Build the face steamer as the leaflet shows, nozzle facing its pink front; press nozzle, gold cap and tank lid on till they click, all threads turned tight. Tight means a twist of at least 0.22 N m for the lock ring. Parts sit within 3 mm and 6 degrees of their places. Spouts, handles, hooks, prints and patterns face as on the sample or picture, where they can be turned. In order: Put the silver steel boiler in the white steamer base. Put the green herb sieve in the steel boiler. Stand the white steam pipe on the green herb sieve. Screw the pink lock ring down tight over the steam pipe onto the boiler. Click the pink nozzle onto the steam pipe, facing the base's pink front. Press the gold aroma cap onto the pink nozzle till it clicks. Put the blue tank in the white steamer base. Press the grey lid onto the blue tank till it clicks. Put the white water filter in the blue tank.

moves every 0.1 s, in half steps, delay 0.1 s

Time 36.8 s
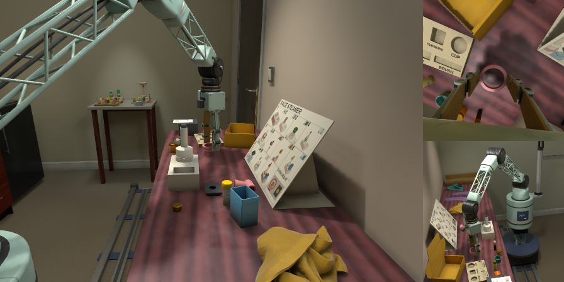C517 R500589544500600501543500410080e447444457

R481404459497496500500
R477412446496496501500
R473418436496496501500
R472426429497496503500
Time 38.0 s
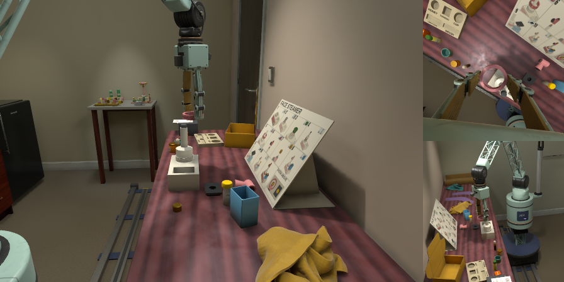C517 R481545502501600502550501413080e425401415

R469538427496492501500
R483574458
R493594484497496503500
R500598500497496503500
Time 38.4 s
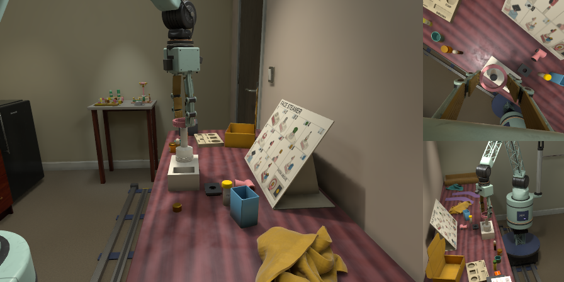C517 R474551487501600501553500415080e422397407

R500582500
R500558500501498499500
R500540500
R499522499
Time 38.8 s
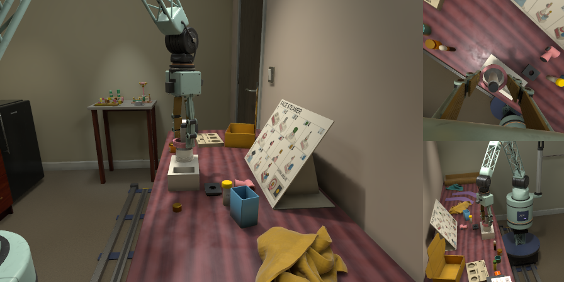C517 R475570487500600499555500417080e428404417

R500516500
hold
hold
hold
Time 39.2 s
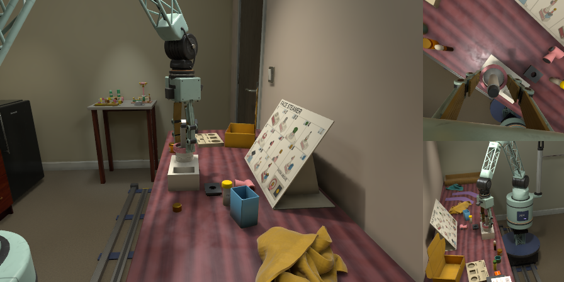C517 R474573487500600500555500417080e429404418

hold
hold
R500504500
R500510500
R500512500
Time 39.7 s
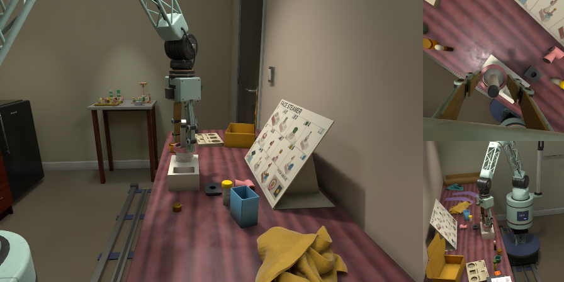C517 R474573487500600500555500417080e429404418

R500510500
R500510500
R500510500
R500510500
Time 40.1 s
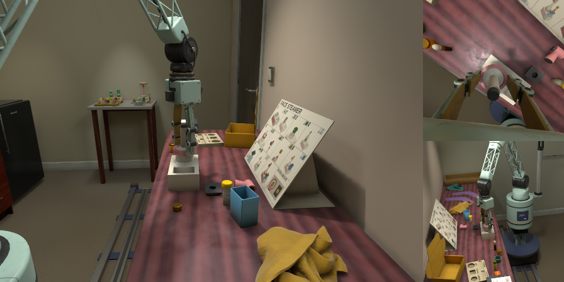C517 R474576487500600500555500417080e430406420

R500510500
R500512500
R500512500
R500510500
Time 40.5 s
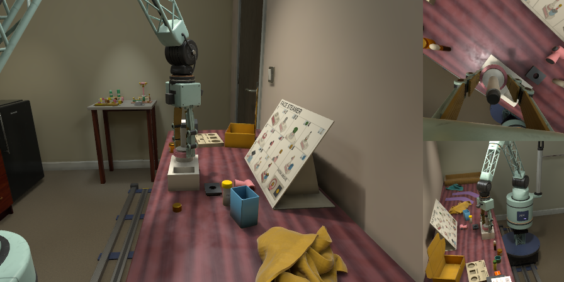C517 R474578487500600500555500417080e431407421

R500510500
R500508500
R500506500
hold
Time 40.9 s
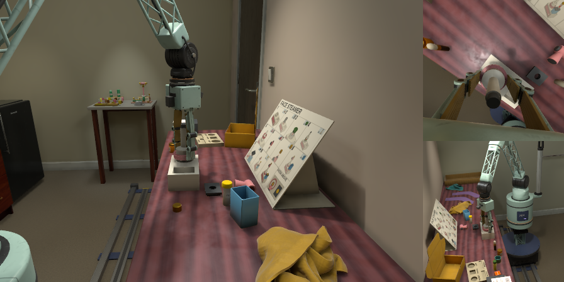C517 R474580487500600500555500417081e431407422

R500504500
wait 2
R500504500500534500500
R500504500500568500500
R500504500500584500500
R500504500500584500500
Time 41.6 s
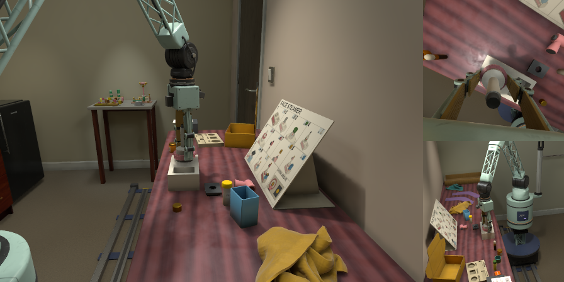C517 R474580487500600500527500404080e431407422

R500504500500584500500
R499504501500586500500
R499504501500586500500
R499504501500584500500
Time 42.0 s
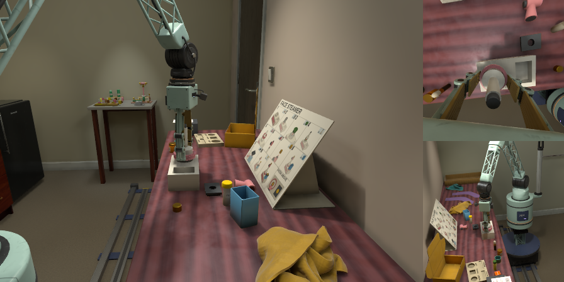C517 R474580487500600500465500406080e431407422

R500504500500584500500
R500504500500584500500
R499504501500584500500
R499504501500586500500
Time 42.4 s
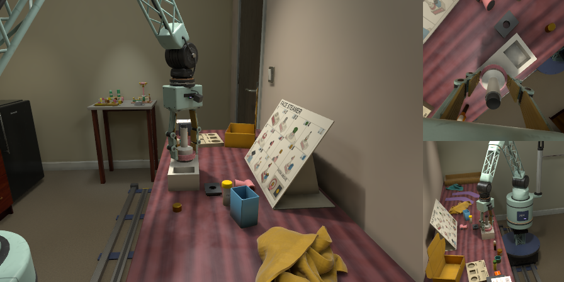C517 R474580487500600500422500437080e431407422

R499504501500586500500
R500504500500584500500
R500504500500584500500
R499504501500584500500
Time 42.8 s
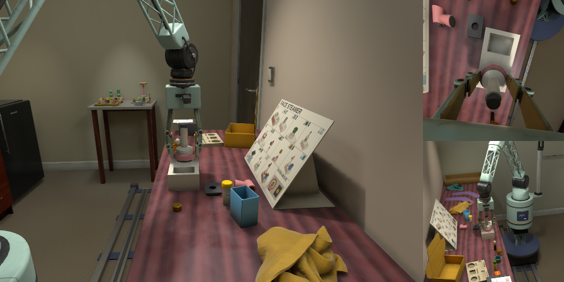C517 R474580487500600500400500494080e431407422

R499504501500584500500
R499504501500586500500
R500504500501586499500
R500504500501584499500
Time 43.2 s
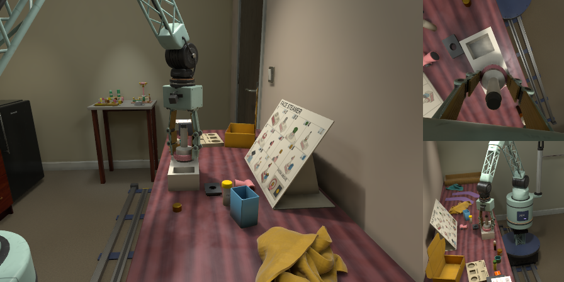C517 R474580487500600500416500554080e431407422

R500504500500584500500
R501504501499584501500
R500504500500586500500
R500502500500586500500
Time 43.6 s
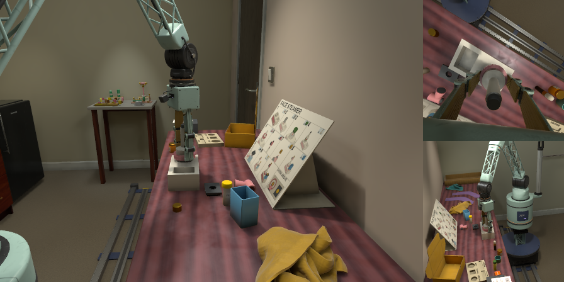C517 R474580487500600500462500593080e431407422

R500502500500584500500
R500502500501584501500
R500502500500584500500
R500502500500584500500
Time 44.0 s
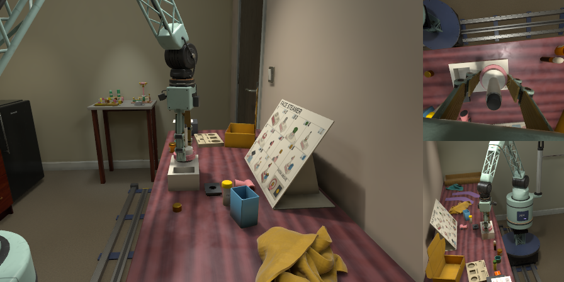C517 R474581487500600500523500597080e431407422

R500502500500584500500
R500502500501584501500
R500502500501584499500
R500502500500584500500
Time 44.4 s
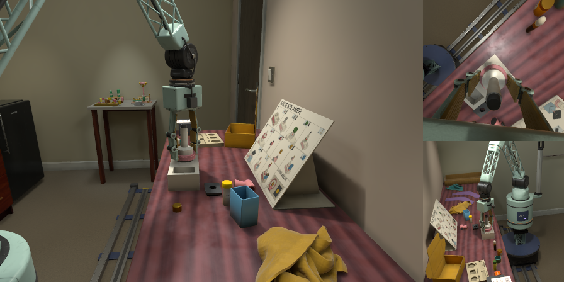C517 R474581487500600500576500565080e431407422

R500502500500584500500
R500502500501584499500
R500502500501584499500
R500502500501582499500
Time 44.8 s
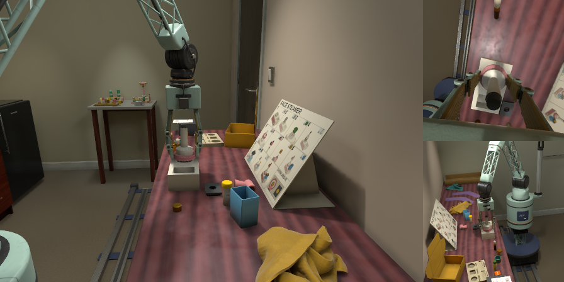C517 R474581487500600500600500508080e431408422

R500502500501562499500
R500502500500528500500
R500502500500506500500
hold
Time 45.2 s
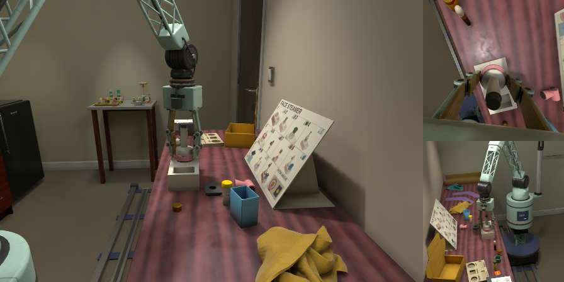C517 R474581487500600500594500465080e431408422

R499502499500500500511
hold
hold
hold
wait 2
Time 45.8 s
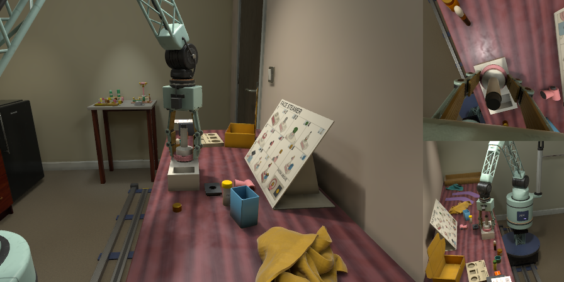C517 R474581487500600500594500465085e431408422

hold
R501498501500478500500
R501498501500444500500
R500500500500422500500
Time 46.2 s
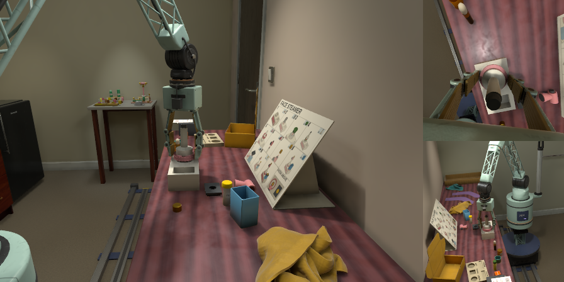C517 R474581487500600500599500483092e432408422

R499500499500416500500
R500500500500416500500
R500500500500416500500
R500500500500416500500
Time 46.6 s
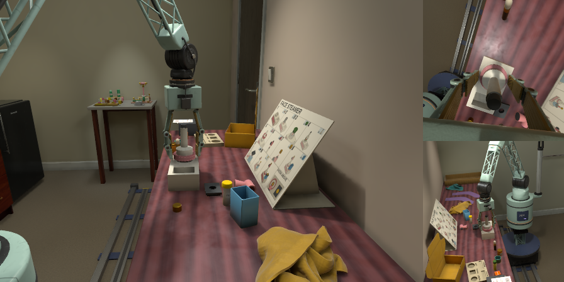C517 R474581487500600500593500537092e431408422

R500500500500416500500
R500500500500418500500
R500500500500418500500
R500500500500416500500
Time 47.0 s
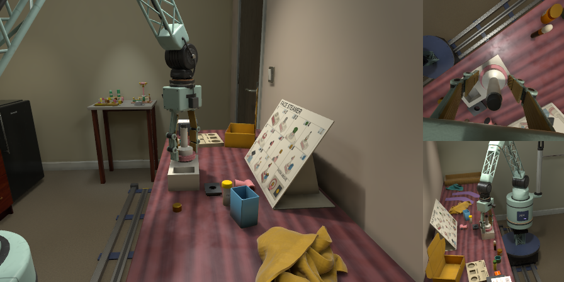C517 R474581487500600500548500588092e431408422

R500500500500416500500
R500500500500416500500
R500500500500416500500
R500500500500418500500
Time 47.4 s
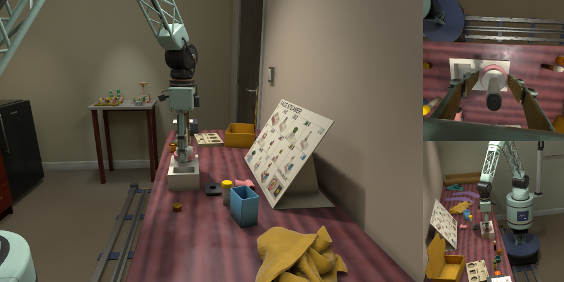C517 R474581487500600500494500600092e431407422

R500500500500418500500
R500500500500416500500
R500500500500416500500
R500500500500416500500
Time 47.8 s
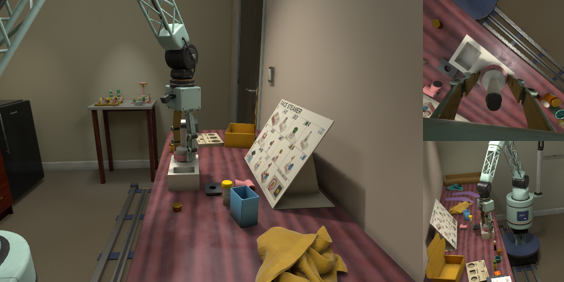C517 R474581487500600500438500578092e432407422

R500500500500416500500
R500500500500418500500
R500500500500418500500
R500500500500416500500
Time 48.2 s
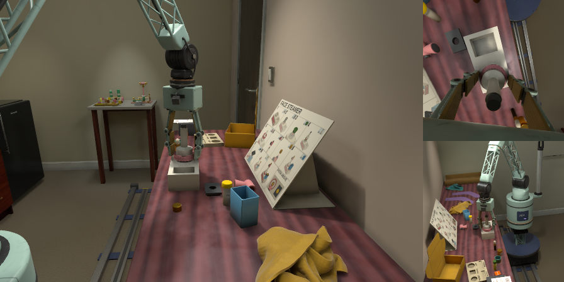C517 R474581487500600500402500520092e432408422

R500500500500416500500
R500500500500416500500
R500500500501418499500
R500500500501418499500
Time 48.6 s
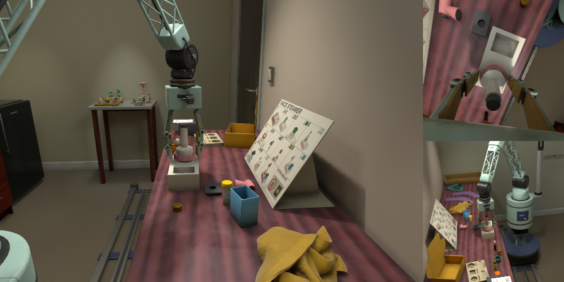C517 R474581487499600500406500466092e432408422

R500500500500416500500
R500500500499416499500
R500500500499416499500
R500500500500416500500
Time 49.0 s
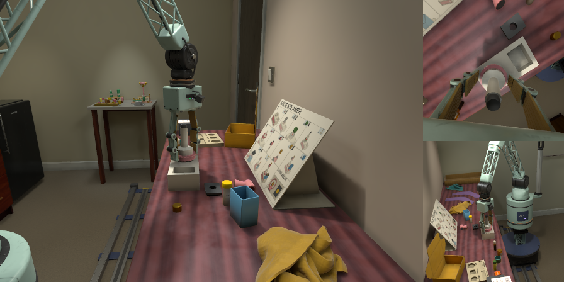C517 R474581487500600500443500418092e431408422

R501500501500418500500
R500500500500418500500
R499500499500416500500
R501500499500416500500
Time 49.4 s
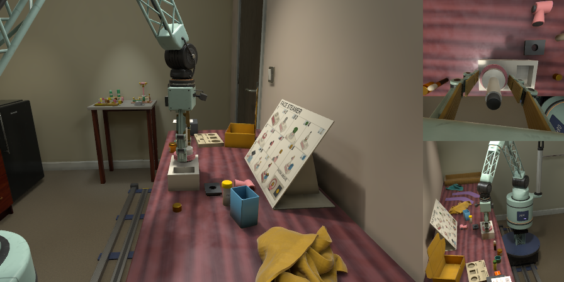C517 R474581487500600500502500400092e431408422

R500500500500416500500
R500500500500418500500
R500500500500426500500
R500500500500454500500
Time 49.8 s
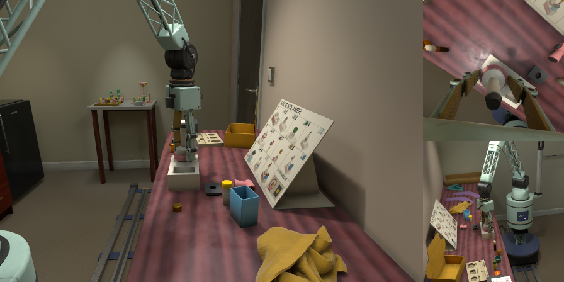C517 R474581487500600500564500423092e431407422

hold
hold
R500500500500502500460
R500500500500500500460
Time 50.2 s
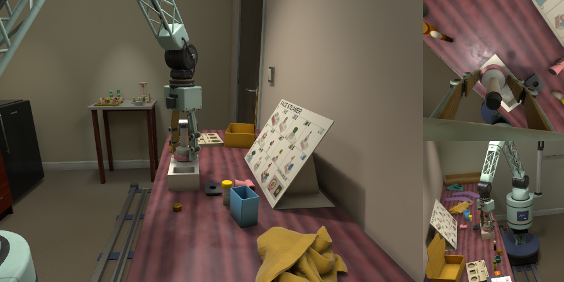C517 R474581487500600500569500428092e431407422

R500500500500500500460
hold
R500500500500500500460
R500500500500500500490
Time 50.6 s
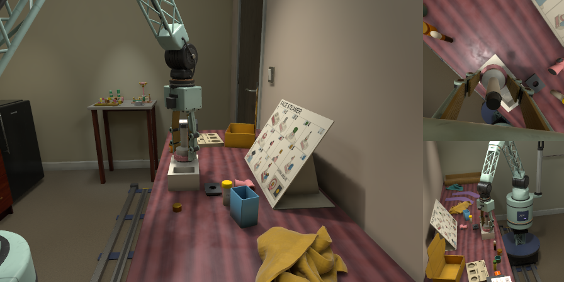C517 R474581487500600500569500428080e431407422

R500500500500508500490
R500500500500538500490
R500500500500568500500
R500500500500582500500
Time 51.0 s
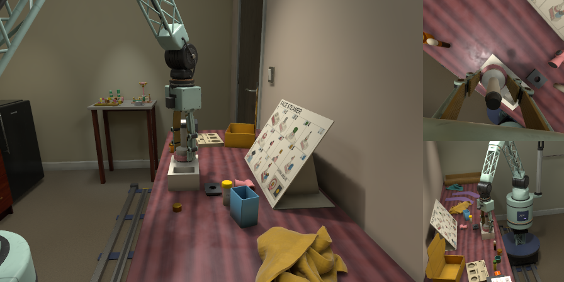C517 R474581487500600500548500412080e431408422

R500500500500584500500
R500500500500584500500
R500500500500584500500
R500500500500584500500
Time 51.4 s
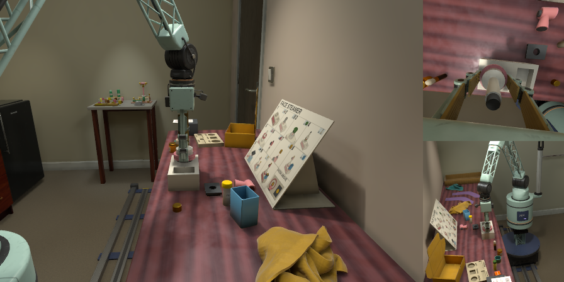C517 R474581487500600500496500400080e431408422

R500500500500584500500
R500500500500582500500
R500500500500582500500
R500500500500584500500
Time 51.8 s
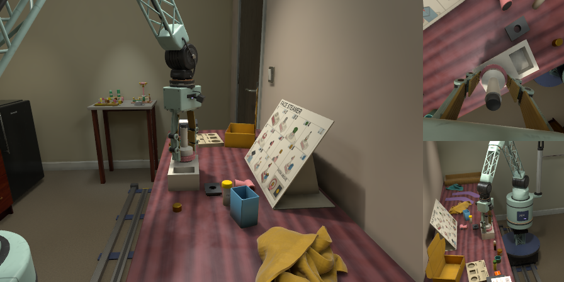C517 R474581487500600500433500426080e432408422

R500500500500584500500
R500500500500584500500
R500500500500584500500
R500500500500584500500
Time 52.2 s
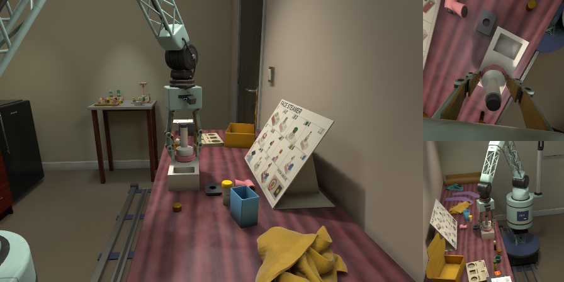C517 R474581487500600500404500472080e432408422

R500500500500584500500
R500500500500582500500
R500500500500582500500
R500500500500584500500
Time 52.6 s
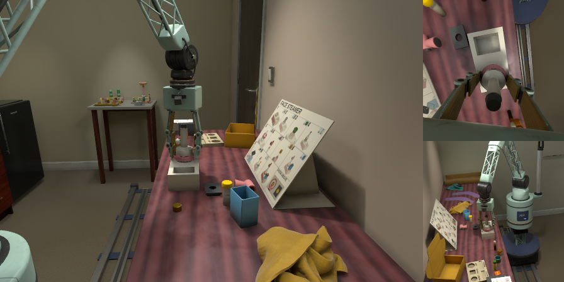C517 R474581487500600500406500533080e432408423

R500500500501584499500
R500500500501584499500
R500500500500584500500
R500500500500584500500
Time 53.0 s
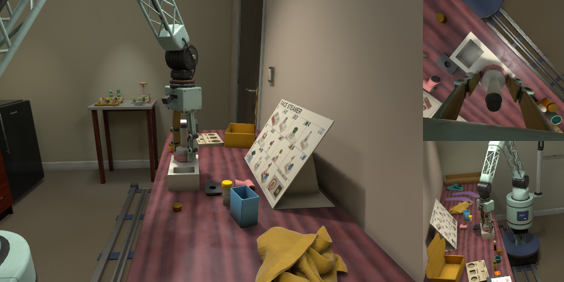C517 R474581487500600500443500582080e432408422

R500500500500582500500
R500500500500582500500
R500500500500584500500
R500500500500584500500
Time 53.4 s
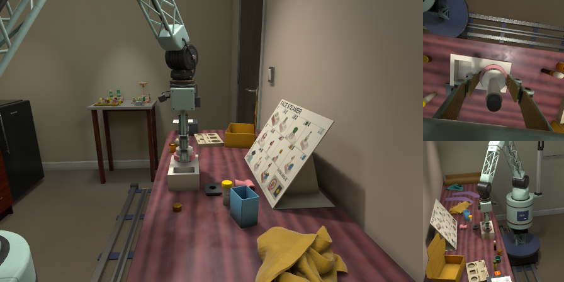C517 R474581487500600500501500600080e432408422

R500500500500584500500
R500500500500584500500
R500502500500584500500
R500502500500584500500
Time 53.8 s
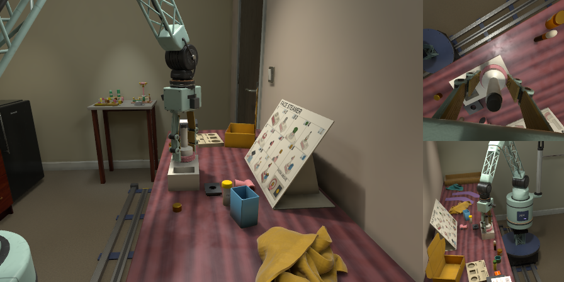C517 R474581487500600500565500576080e432408422

R500502500500584500500
R500502500500582500500
R500502500500582500500
R500502500500584500500
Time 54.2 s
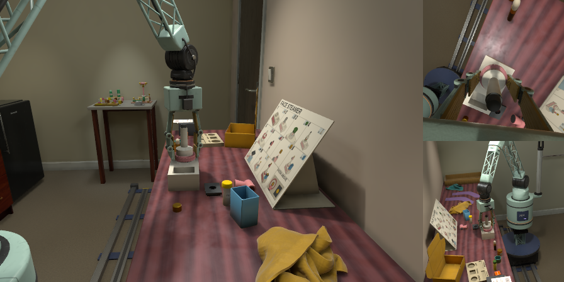C517 R474582487500600500595500532080e432408423

R500502500500584500500
R500502500500584500500
R500502500500562500500
R500500500500528500500
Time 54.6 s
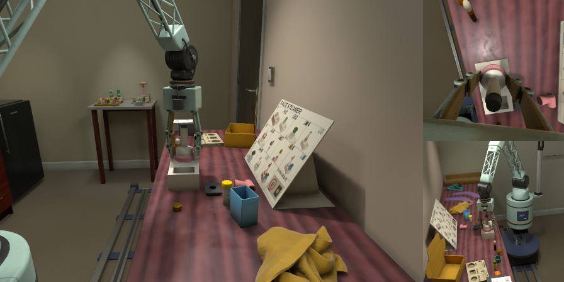C517 R474582487500600500596500471080e432408423

hold
hold
R500500500500500500512
hold
hold
